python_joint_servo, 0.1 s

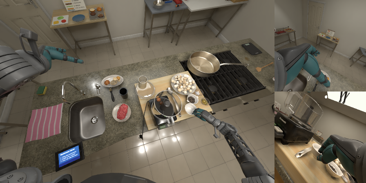R joints 8 54 -34 52 -23 62 58, 453 -450 1053, 34 44 -84, 54 64 55, 0, tips 14 40 124, 21 53 126, 3 51 125, -12 58 121. L joints 37 82 -13 140 53 -94 128, 473 344 1552, 62 -31 -72, -39 -92 5, 96, tips 15 12 123, 21 -106 124, 4 -106 125, -13 -107 122. Torso joints 709. Base. Camera 219 10 1851, 41 7 -91, 17 -99 0
right.servo_j([0.148, 0.940, -0.594, 0.900, -0.396, 1.079, 1.006])
right.gripper.move(0.000)
right.move_thumb(0.014, 0.040, 0.124)
right.move_index(0.021, 0.053, 0.126)
right.move_middle(0.003, 0.051, 0.125)
right.move_ring(-0.012, 0.058, 0.121)
left.servo_j([0.642, 1.426, -0.223, 2.451, 0.930, -1.644, 2.234])
left.gripper.move(0.096)
left.move_thumb(0.015, 0.012, 0.123)
left.move_index(0.021, -0.106, 0.124)
left.move_middle(0.004, -0.106, 0.125)
left.move_ring(-0.013, -0.107, 0.122)
torso.move(0.709)
base.move(0.000, 0.000, 0.000)

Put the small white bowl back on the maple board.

right.servo_j([0.262, 0.810, -0.630, 0.638, -0.445, 1.189, 0.925])
right.move_thumb(0.015, 0.066, 0.112)
right.move_index(0.019, 0.031, 0.115)
right.move_middle(0.004, 0.045, 0.122)
right.move_ring(-0.012, 0.056, 0.121)
left.servo_j([0.642, 1.427, -0.223, 2.450, 0.931, -1.642, 2.233])
